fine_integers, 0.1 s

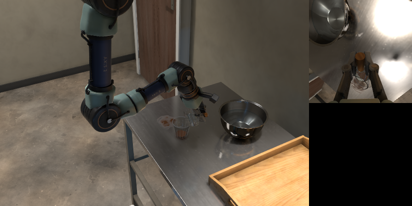R -13 -342 153, -9 -42 -90, -43 83 -34, 15. Base. Camera -741 319 896, 70 -43 -57, -54 -84 -3
-1309,-34195,15320,6190,-28292,5926,1497,0,0,0

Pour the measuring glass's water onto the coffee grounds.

-937,-34098,15774,6277,-26862,5790,48,-1,1,0
